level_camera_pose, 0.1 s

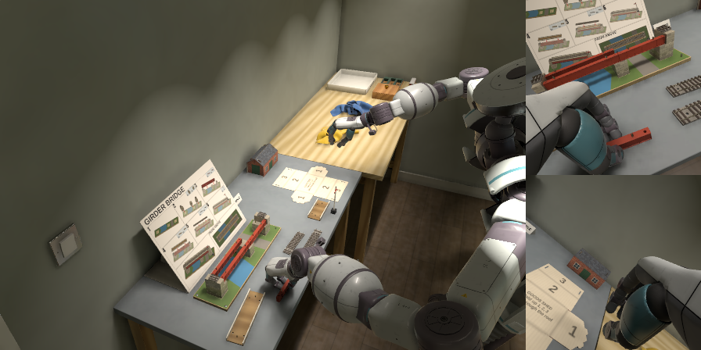R 323 916 1657, -25 94 23, -88 -32 35, 14, tips 21 41 153, 30 75 154, 5 75 154. L 57 1063 948, 16 97 19, 90 -6 -44, 9, tips 22 -42 153, 30 -70 154, 6 -72 154. Camera 1939, -1 55 84, 100 2 0
R581729664475594523412468535014t500500500i500500500m500500500 L514766487516597519590494456009t500500500i500500500m500500500

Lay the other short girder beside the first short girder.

L514764487516597519590494456000t501493498i499506498m500503499
